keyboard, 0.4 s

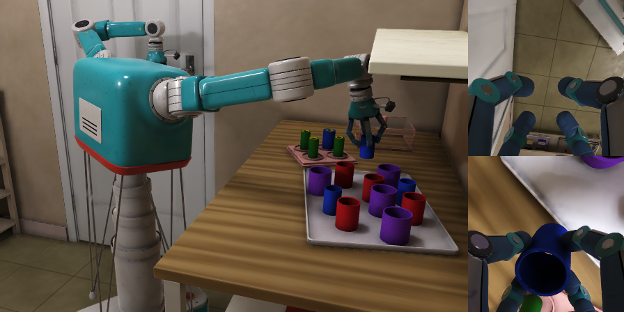R 385 369 1195, 23 97 0, -97 23 12, 36, tips 0 -25 122, 24 0 122, 0 25 122, -25 0 122. L -318 312 1834, -1 100 0, 59 0 -81, 31, tips 0 23 123, 22 0 123, 0 -22 123, -22 0 123. Base. Camera 474, 0 33 94, 100 -1 0

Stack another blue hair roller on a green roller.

R> a56 r34 w54 j1 x15 thumb 0 -2 0 index 3 0 0 middle 0 3 0 ring -2 0 1
